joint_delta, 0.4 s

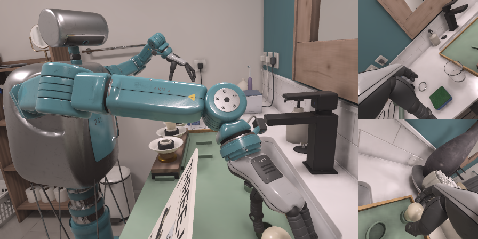R joints 113 45 -121 53 75 -63 73, 655 -525 74, 0 0 -100, 54 -84 0, 55, tips 15 12 124, 24 82 125, 6 82 125. L joints 124 81 -83 129 -95 87 -132, 428 333 226, 0 0 -100, -100 0 0, 96, tips 15 12 123, 21 -106 124, 4 -106 125. Torso joints 254. Base. Camera 567 -836 368, -14 95 -28, 99 11 -9

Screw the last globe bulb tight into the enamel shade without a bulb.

R500500500500500501500488t501507500i499495500m500495500
